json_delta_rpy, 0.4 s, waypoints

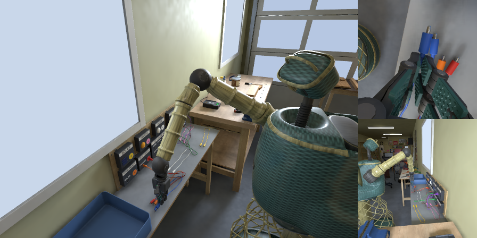R 642 182 54, 0 5 -100, 97 -23 -1, 5. Base. Camera 325 843 942, 27 -84 -48, -96 -29 -2

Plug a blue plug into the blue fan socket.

{"arm": {"position": {"x": 3.0, "y": -56.1, "z": 98.4}, "rotation": {"roll": -0.3, "pitch": 0.3, "yaw": -8.2}, "grip": 0.00}}
